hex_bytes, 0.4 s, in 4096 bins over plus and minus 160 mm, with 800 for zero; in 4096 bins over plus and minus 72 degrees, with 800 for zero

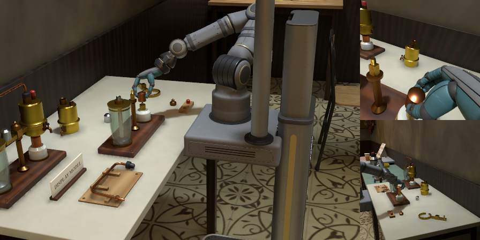R -154 612 1635, -18 84 -52, -95 0 32, 23, tips 13 22 104, 20 57 105, 5 58 105. Base. Camera 733, -1 40 92, 100 3 0

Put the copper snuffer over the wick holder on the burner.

7ED8048157F27AA7F7E3F800800800800800800800800800800800800
